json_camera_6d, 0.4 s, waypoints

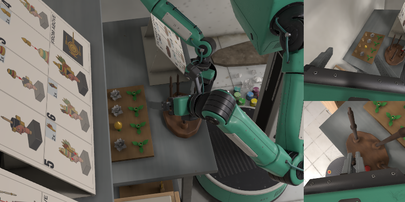R 174 -26 1646, -17 88 44, -89 -32 31, 8. L 44 2 1191, -62 -7 78, 78 -13 61, 110. Camera 1467, -5 -61 -79
{"right": {"position": [0.174, -0.026, 1.646], "rotation": [-0.415, 0.347, -0.841, -0.895, -0.323, 0.308], "gripper": 0.008}, "left": {"position": [0.044, 0.002, 1.191], "rotation": [-0.063, -0.989, -0.135, 0.785, -0.133, 0.605], "gripper": 0.110}}

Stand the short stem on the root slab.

{"right": {"position": [0.176, -0.019, 1.656], "rotation": [-0.413, 0.346, -0.842, -0.895, -0.325, 0.305], "gripper": 0.000}, "left": {"position": [0.044, 0.002, 1.190], "rotation": [-0.062, -0.989, -0.135, 0.784, -0.132, 0.606], "gripper": 0.110}}
